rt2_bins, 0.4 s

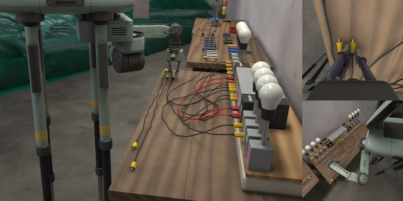R 534 303 18, 0 0 -100, 91 -42 0, 14. Base. Camera -55 -1389 588, 25 90 -37, 97 -26 2

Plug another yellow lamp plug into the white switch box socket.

0 125 115 154 128 128 119 254 128 128 128
